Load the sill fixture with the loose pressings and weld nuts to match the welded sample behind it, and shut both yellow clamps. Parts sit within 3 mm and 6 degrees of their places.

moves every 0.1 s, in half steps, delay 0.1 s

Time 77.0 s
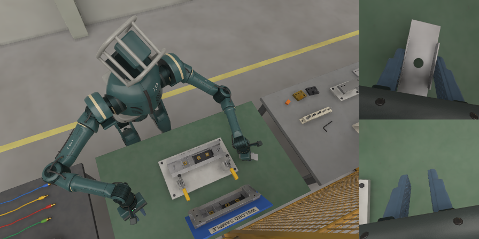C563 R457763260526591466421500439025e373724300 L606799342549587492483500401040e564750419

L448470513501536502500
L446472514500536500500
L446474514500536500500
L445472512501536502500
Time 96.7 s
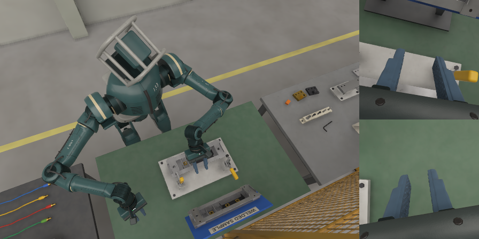C563 R457763260526591466421500439025e373724300 L530753310522581446407500462040e559731397

L598544501522500508500
L595542501522500508500
L593540502522500508500
L593538502519500507500
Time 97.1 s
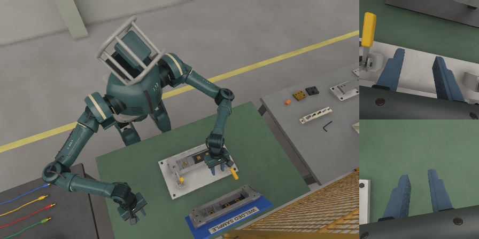C563 R457763260526591466421500439025e373724300 L552763310516591462407501463040e562732402

L595538501512498505500
L592538498
L572540499
L546534498
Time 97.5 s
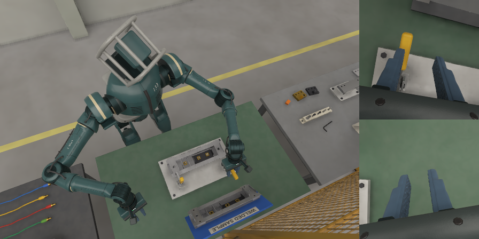C563 R457763260526591466421500439025e373724300 L572771310513594469407500462040e562732401

L521520498
L507506499
hold
L500500500
L499502498
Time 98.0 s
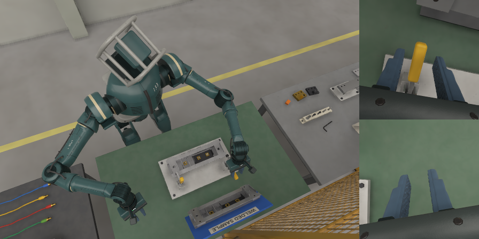C563 R457763260526591466421500439025e373724300 L576775310513594468407500462040e562734402

L497514497500502500500
L499526496
L499532496
L500530497
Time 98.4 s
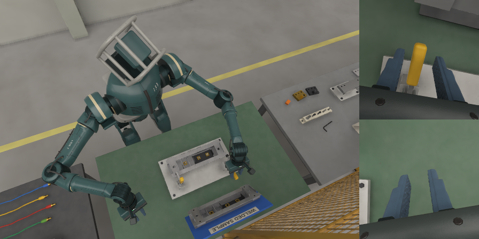C563 R457763260526591466421500439025e373724300 L576779309513594468407500463040e561735401

L502526496
L502522496
L502514499
hold
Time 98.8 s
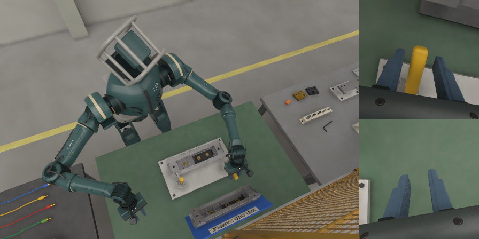C563 R457763260526591466421500439025e373724300 L576784309513594468407500463040e560737401

hold
L500498500500500500473
hold
hold
hold
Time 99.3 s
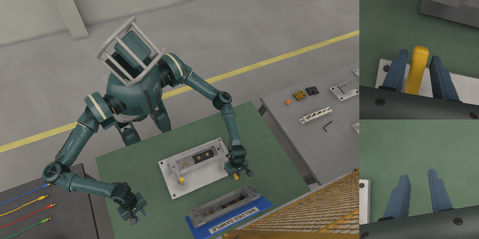C563 R457763260526591466421500439025e373724300 L576784309513594468407500463027e560738401

hold
hold
L499498498
L497486503493500498500
